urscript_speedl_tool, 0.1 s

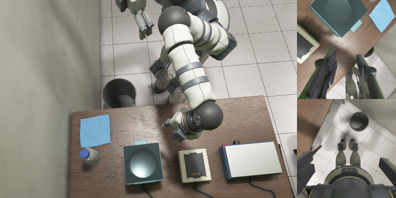R -51 611 501, 0 100 0, -60 0 80, 120. L 73 731 162, -29 96 6, -76 -27 59, 40. Camera 978, 0 94 35, 100 0 0

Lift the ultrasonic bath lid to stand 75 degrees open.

speedl(in_tool([0.000, 0.000, 0.000, 0.00, 0.00, 0.00]), a=5) # right
rq_move(0) # right
speedl(in_tool([-0.016, 0.035, 0.090, -0.46, 0.30, -0.40]), a=5) # left
rq_move(169) # left
